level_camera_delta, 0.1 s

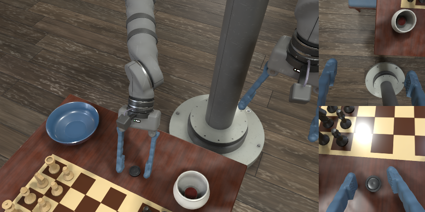R -66 718 394, -12 83 -54, -98 0 21, 56. L 229 468 367, 0 100 0, -84 0 55, 124. Camera 746, 0 76 65, 100 0 0

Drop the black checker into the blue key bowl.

R500509500500500500500 L500500500
